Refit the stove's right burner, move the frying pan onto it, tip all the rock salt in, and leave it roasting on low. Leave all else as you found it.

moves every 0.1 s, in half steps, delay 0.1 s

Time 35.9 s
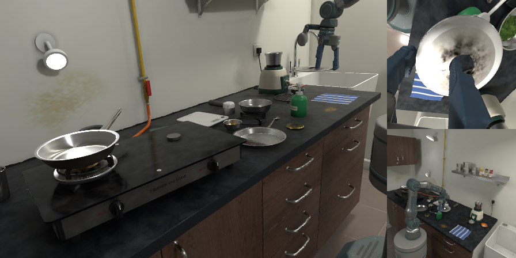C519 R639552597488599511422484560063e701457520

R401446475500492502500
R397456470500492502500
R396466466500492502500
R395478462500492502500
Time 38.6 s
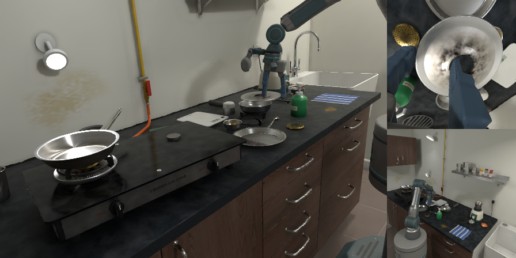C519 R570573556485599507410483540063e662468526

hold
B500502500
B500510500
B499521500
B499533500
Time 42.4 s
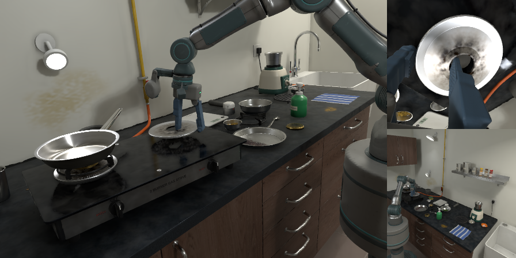C519 R479578478484599504405483527063e578484461

R498500498500498502500
hold
R504496501
hold
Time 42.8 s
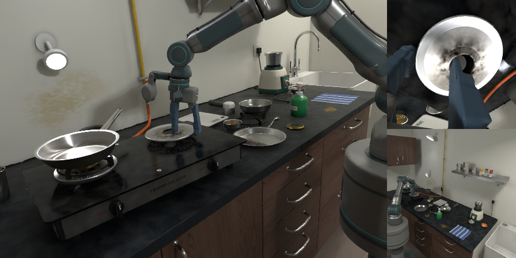C519 R478579477483598504405482526063e578484461

R506498503500500498500
R512498504499500492500
R513502506498500490500
R509506505497500491500
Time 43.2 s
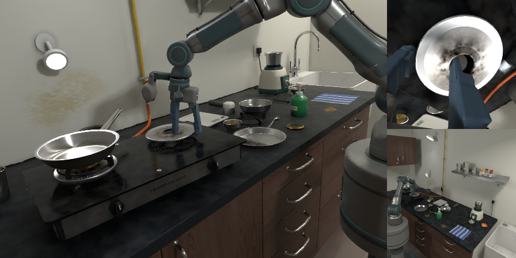C519 R478579478485599504405485526063e577485461

R508512503499500496500
R506512501500500498500
R504510501500500500513
hold
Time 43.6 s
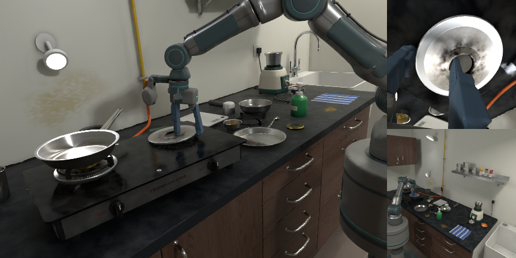C519 R479581479490599503404489527063e575487462

hold
hold
hold
hold
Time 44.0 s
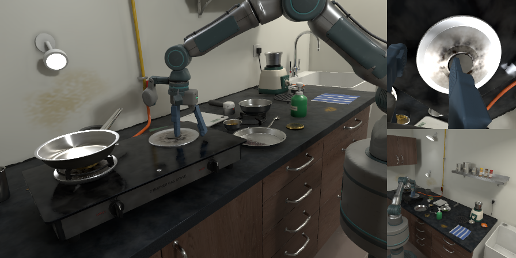C519 R479582479489599503404489527076e575487462

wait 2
R504482501
R508464503
R532458517
R562470534
R589486552
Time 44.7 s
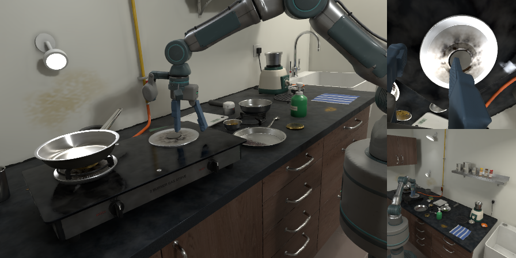C519 R481577480489599503404489526076e578485462

R598498559
R602506562
R600508560502500500512
R602510560
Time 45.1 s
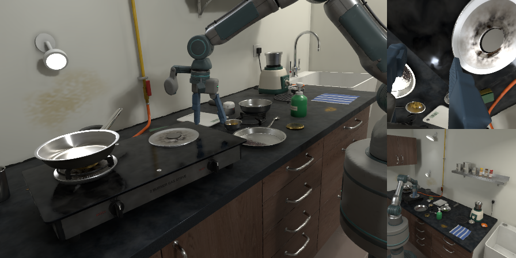C519 R499577491489599503404489526076e590475466

R602512558
R602514560
R600514560
R600516560500502500500
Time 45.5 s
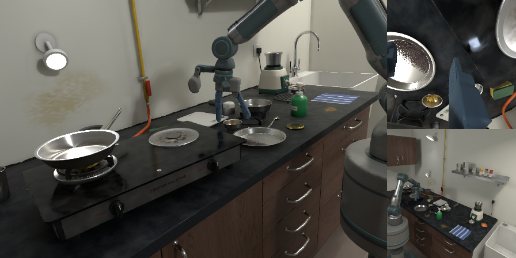C519 R519580503488599503404488526088e603469468

R600516560
R600516560
R600516560
R600516560
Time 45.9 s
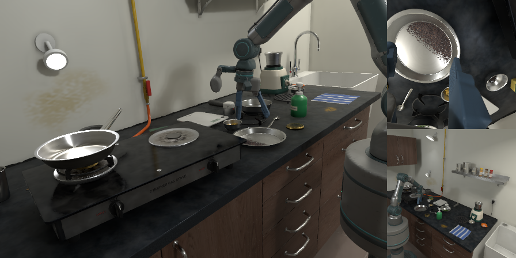C519 R539583516488599503405487527088e612465472

R600516560
R600514560
R600512560502500500500
R600510560
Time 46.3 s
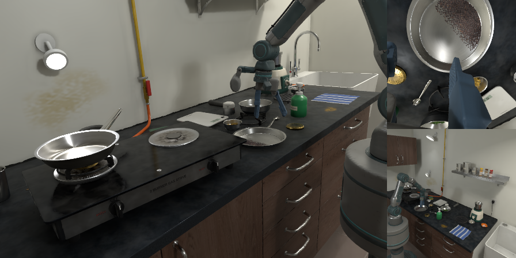C519 R561588530488599503405487527088e622463476

R600508560
R595506557
R585504551
R567502539500500500500
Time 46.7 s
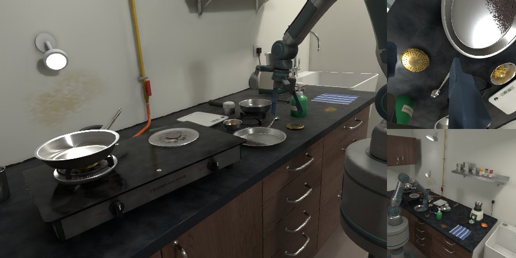C519 R578589540487599504405486527088e627463479

R545500525
R523498512
R508498503
hold
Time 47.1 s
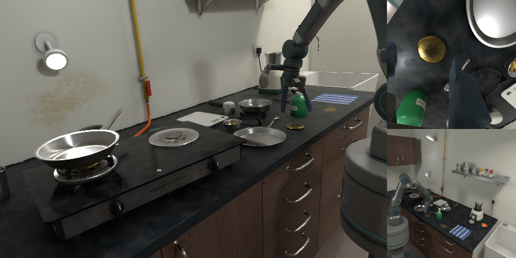C519 R588590547486599503405486527088e630463481

hold
hold
hold
R497498495
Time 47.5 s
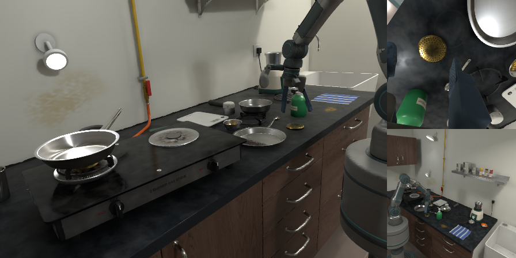C519 R589590547487599503405486527088e630463481

hold
hold
hold
R500514498
R502532500
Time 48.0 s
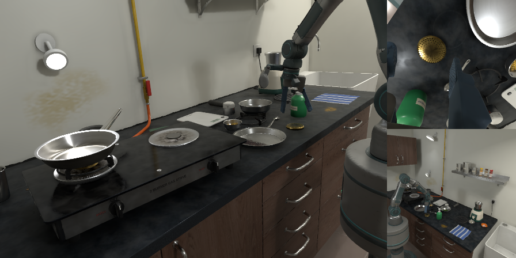C519 R588590546487599504405487527088e630463481

R502552502
R504560503
R504556501
R504544499
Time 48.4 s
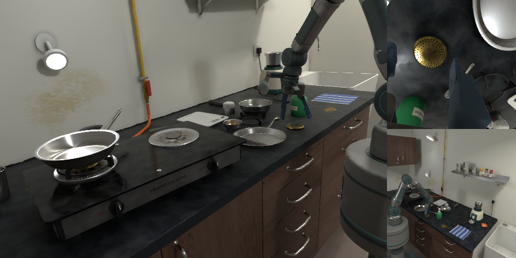C519 R588599547487599503405487527088e627466487

R502530498
R503524496
R502514498
hold
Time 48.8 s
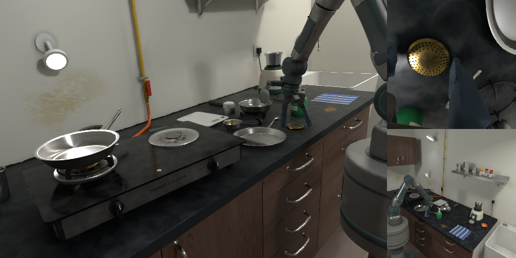C519 R589607547487599503405487527088e624469492

hold
R500498498500500500460
R500498498500500500460
R500498498500500500460
